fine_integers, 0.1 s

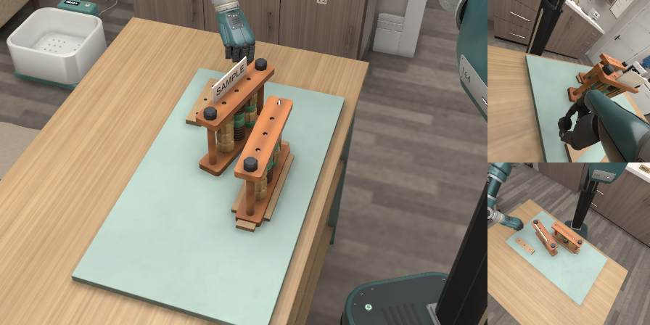R 423 -495 88, 1 0 -100, -25 97 0, 12, tips 15 28 124, 15 66 125, 6 44 67, -10 40 59, -21 40 54. Base. Camera 671 771 1064, -13 -68 -72, -98 20 0
42281,-49470,8767,-3877,31108,-64,1150,1489,2836,12435,1529,6603,12527,644,4370,6691,-974,4027,5933,-2078,4043,5417,0,0,0

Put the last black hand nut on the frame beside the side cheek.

42267,-48681,13119,-3865,31126,-26,0,1532,3707,12233,1635,5726,12323,642,4370,6489,-984,4070,5795,-2080,4031,5279,-3,3,-1
